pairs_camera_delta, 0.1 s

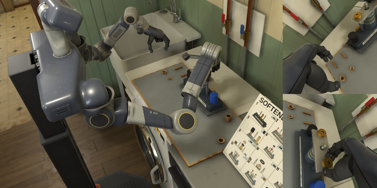R 310 -81 1298, 14 76 64, 21 -65 73, 24, tips 15 28 125, 24 67 126, 6 66 126, -10 40 66, -21 39 60. L 92 -239 1473, 15 75 64, -98 19 0, 60, tips 15 -9 124, 24 -84 125, 7 -85 126, -10 -40 66, -21 -40 59. Base. Camera 1839, -15 -75 -64

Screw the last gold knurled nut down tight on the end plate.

R: position x=-2 y=+0 z=+0 rotation rx=+3.3 ry=+17.3 rz=+14.7 grip=-16 thumb thumb_x=+1 thumb_y=+9 thumb_z=-3 index index_x=-1 index_y=-4 index_z=-2 middle middle_x=+0 middle_y=-3 middle_z=-2 ring ring_x=+0 ring_y=+0 ring_z=-3 little little_x=+0 little_y=+0 little_z=-3 | L: position x=-1 y=+0 z=-1 grip=+1 thumb thumb_x=+0 thumb_y=+0 thumb_z=+0 index index_x=+0 index_y=+0 index_z=+0 middle middle_x=+0 middle_y=+1 middle_z=+0 ring ring_x=+0 ring_y=+0 ring_z=+0 little little_x=-1 little_y=+0 little_z=+0 | base forward=+0 left=+0 turn_left=+0.0
